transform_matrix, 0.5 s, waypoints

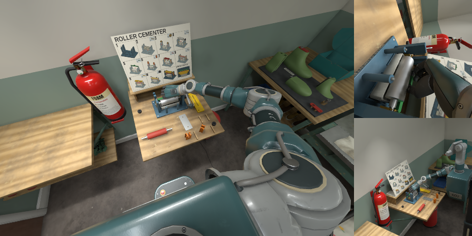R 650 -142 79, 65 5 -76, 3 100 10, 22, tips 15 28 124, 20 70 126, 4 60 123, -13 61 122, -28 63 109. Base. Head -19 59. Camera 118 -26 690, 48 -16 -86, -32 -95 0
matrix: -0.759 0.029 0.650 0.650 0.084 0.995 0.053 -0.142 -0.646 0.095 -0.758 0.079; gripper: 0.022; thumb: 0.015 0.028 0.124; index: 0.020 0.070 0.126; middle: 0.004 0.060 0.123; ring: -0.013 0.061 0.122; little: -0.028 0.063 0.109
base: 0.000 0.000 0.000
head: -0.328 1.033

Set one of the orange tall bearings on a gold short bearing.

matrix: -0.759 0.029 0.651 0.651 0.084 0.995 0.054 -0.143 -0.646 0.095 -0.757 0.080; gripper: 0.038; thumb: 0.015 0.021 0.124; index: 0.021 0.074 0.126; middle: 0.004 0.073 0.125; ring: -0.013 0.074 0.122; little: -0.028 0.076 0.109
head: -0.317 1.027
